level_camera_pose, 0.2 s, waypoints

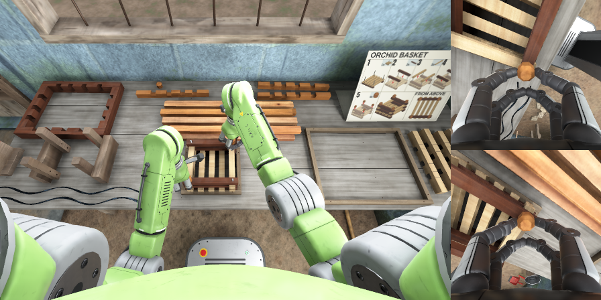R 35 699 404, 0 100 0, 83 0 55, 24, tips 19 -19 146, 18 21 146, -18 5 141, -18 -6 141. L -150 699 252, 0 100 0, 33 0 -94, 24, tips 19 20 146, 18 -20 146, -18 -5 141, -18 6 141. Base. Head 0 62. Camera 1611, 0 88 47, 100 0 0
R509675351500600500583500555024t500500500i500500500m500500500r500500500 L462675313500600500533500406024t500500500i500500500m500500500r500500500 B500500500 E500500

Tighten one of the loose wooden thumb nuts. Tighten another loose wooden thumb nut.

R507674350500600500596500529009t500516495i500476491m500494498r500507498 L462675314500600500504500400009t499484495i500523491m500507498r500493498
